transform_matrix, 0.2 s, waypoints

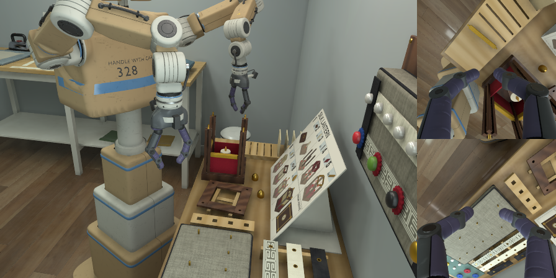R 480 -237 252, -1 0 -100, 29 96 0, 36, tips 0 -26 146, 0 26 146. L 313 302 202, 1 8 -100, 97 -23 -1, 19, tips 0 18 146, 0 -18 147. Base. Camera 1013 -745 668, -57 70 -43, 77 64 3
right matrix: -0.958 0.287 -0.006 0.480 0.287 0.958 0.001 -0.237 0.006 -0.001 -1.000 0.252; gripper: 0.036; thumb: 0.000 -0.026 0.146; index: 0.000 0.026 0.146
left matrix: 0.231 0.973 0.012 0.313 0.970 -0.231 0.076 0.302 0.077 -0.006 -0.997 0.202; gripper: 0.019; thumb: 0.000 0.018 0.146; index: 0.000 -0.018 0.147
base: 0.000 0.000 0.000

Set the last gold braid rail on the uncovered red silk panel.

right matrix: -0.958 0.287 -0.006 0.480 0.287 0.958 0.001 -0.236 0.006 -0.001 -1.000 0.252; thumb: 0.000 -0.027 0.146
left matrix: -0.103 0.995 -0.014 0.310 0.991 0.104 0.084 0.337 0.085 -0.006 -0.996 0.155
